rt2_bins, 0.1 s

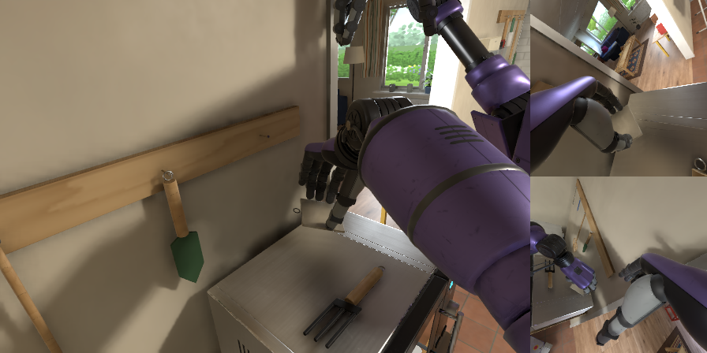R 510 -241 503, 0 0 -100, 100 0 0, 168, tips 26 -19 216, 37 182 218, 7 183 219, -22 184 213, -49 181 180. L 669 -118 96, 26 -15 -96, 5 99 -14, 80, tips 25 -29 218, 37 -133 219, 7 -138 219, -21 -130 213, -48 -155 191. Camera 792 539 501, 5 -91 -42, -100 -2 -9

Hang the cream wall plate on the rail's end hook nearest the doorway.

0 128 128 128 128 128 128 0 128 128 128 128 128 128 128 128 128 128 128 128 128 128 128 133 130 133 123 116 121 155 128 128 128 128 128 128 128 128 128 128 128 128 128 128 128
